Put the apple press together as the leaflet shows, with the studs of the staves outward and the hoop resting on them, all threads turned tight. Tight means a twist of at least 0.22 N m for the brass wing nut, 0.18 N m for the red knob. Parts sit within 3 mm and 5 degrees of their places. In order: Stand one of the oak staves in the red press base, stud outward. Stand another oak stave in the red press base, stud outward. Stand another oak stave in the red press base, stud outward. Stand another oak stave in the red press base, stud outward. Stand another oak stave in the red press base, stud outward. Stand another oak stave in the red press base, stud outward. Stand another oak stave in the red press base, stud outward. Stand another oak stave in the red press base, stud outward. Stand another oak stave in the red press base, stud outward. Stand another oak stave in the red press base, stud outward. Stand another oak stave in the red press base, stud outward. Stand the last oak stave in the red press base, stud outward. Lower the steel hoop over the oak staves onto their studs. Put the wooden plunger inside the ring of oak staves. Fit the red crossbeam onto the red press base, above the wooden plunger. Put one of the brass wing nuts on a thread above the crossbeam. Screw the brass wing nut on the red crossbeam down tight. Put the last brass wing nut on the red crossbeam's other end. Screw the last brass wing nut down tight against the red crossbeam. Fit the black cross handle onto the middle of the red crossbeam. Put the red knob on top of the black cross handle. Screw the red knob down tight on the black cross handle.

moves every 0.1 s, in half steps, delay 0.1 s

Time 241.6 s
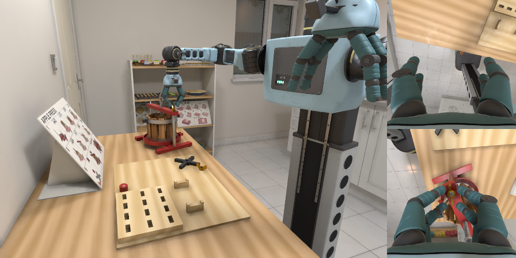C516 R473550524500600500405500468019t519483631i519517631m481517631r481483631e535495569 L556511349500600500448500586112t519566631i519434631m481434631r481566631e627481339

Rt500505500i500495500
Rt500505500i500495500m500495500r500505500
Rt500505500i500495500m500495500r500505500
Rt500505500i500495500
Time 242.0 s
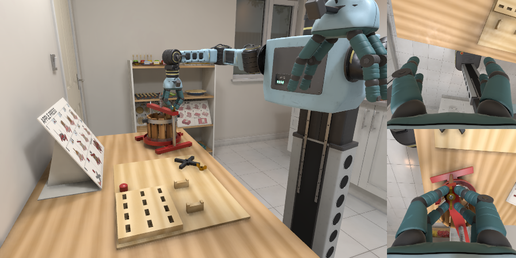C516 R473553524500600500408500461006t519489631i519512631m481511631r481488631e535495569 L556511349500600500448500586112t519566631i519434631m481434631r481566631e627481339

Rt499500500i500495500m500495500r500505500
Rt500499500i500497500m500499500r500500499
Rt500511495i500484492m500484492r500516492
R502500502t500523487i500470480m500470480r500530480
R502500502500504500500t500529481i500462468m500462469r500540469
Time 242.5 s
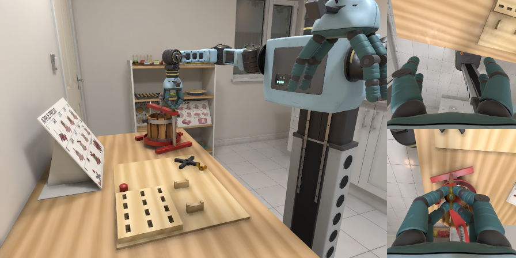C516 R473553524500600500408500461000t519492631i519507631m481507631r481491631e535495569 L556511349500600500448500586112t519566631i519434631m481434631r481566631e627481339

R502498502500528500500
R502498502500556500500r500537470
R502498500500576500500
R502498500500586500500
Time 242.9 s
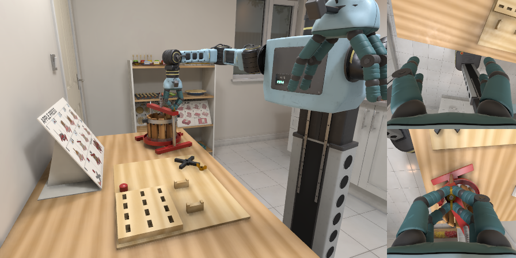C516 R473553524500600500403500477000t519493630i519506630m481507630r481493630e535495569 L556511349500600500448500586112t519566631i519434631m481434631r481566631e627481339

R502498500500590500500
R502498500500592502500
R502498500500592502500
R502498502500592500500e498506500
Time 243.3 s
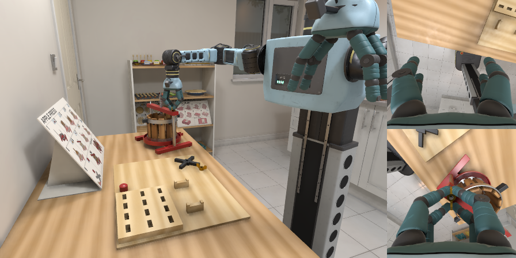C516 R473553524500600500403500525000t519493630i519506630m481507630r481493630e535495569 L556511349500600500448500586112t519566631i519434631m481434631r481566631e627481339

R502498502500592500500
R502498500500592500500
R502498500500592500500
R502496500500590500500
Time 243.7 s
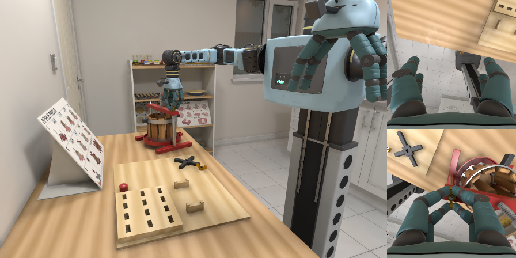C516 R473553524500600500427500569000t518493630i519506630m481507630r481493630e535495569 L556511349500600500448500586112t519566631i519434631m481434631r481566631e627481339

R502496500500578502500
R502496500500566502500
R502496500500556502500
R502496500500550500500i500464471m500462469r500535472
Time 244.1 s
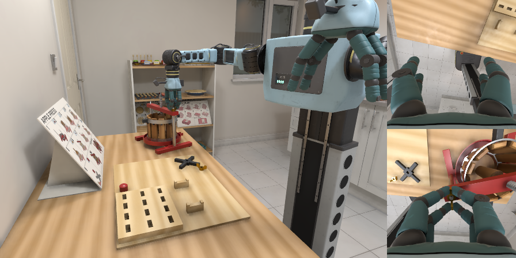C516 R473553524500600500461500592000t518492630i519506630m481508631r481494630e535495569 L556511349500600500448500586112t519566631i519434631m481434631r481566631e627481339

R502498500500496500500
hold
hold
hold
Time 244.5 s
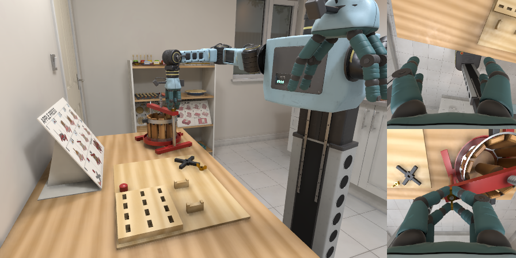C516 R473553524500600501464500593000t518493630i519506630m481508630r481494630e535495569 L556511349500600500448500586112t519566631i519434631m481434631r481566631e627481339

hold
R502498500500506500500
R502498500500514500500t500526483i500463469m500462469
R502498500500520500500
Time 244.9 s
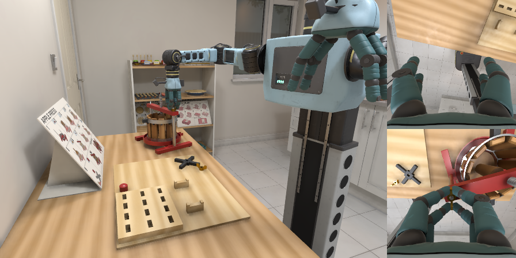C516 R473553524500600501464499593000t518493630i519506630m481507630r481494630e535495569 L556511349500600500448500586112t519566631i519434631m481434631r481566631e627481339

R502498500500522500500
R502498500500524500500t501527483i500464471
R502498500500524500500
R502498500500522500500r500534473
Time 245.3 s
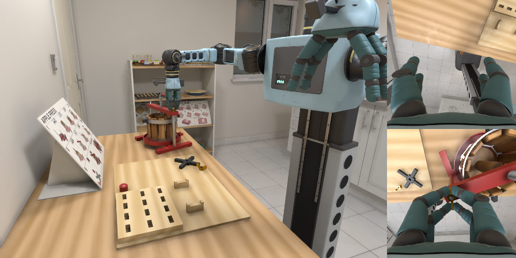C516 R473553524500600501474499597000t518491630i519505630m481509631r481495630e535495569 L556511349500600500448500586112t519566631i519434631m481434631r481566631e627481339

R502498500500518502500
R502498500500498500500
hold
hold
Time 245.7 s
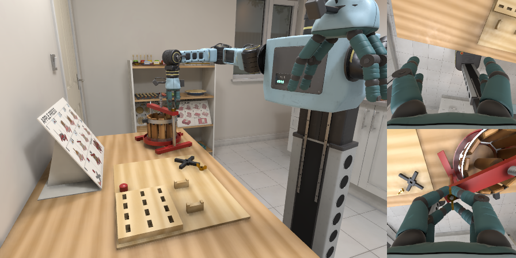C516 R473553524500600501478499598000t518492630i519505630m481509631r481495630e535494569 L556511349500600500448500586112t519566631i519434631m481434631r481566631e627481339

hold
Rm500460467
Rt500521488i500472480m500467477r500527481
Rt500508497i500489495m500488494r500510495
Rt500499500i500501500m500501500r500499500
Rt500497500i500503500m500503500r500497500
Rt500495500i500505500m500505500r500495500
Rt500491500i500511500m500508500r500489500
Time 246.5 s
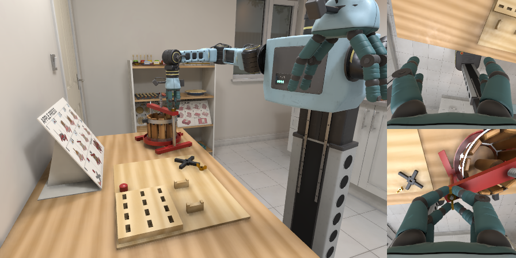C516 R473553524501600501477499597002t518489631i519508631m481511631r481493630e534494569 L556511349500600500448500586112t519566631i519434631m481434631r481566631e627481339

hold
Rt500496500i500507500m500504500r500493501
Rm500501500
hold
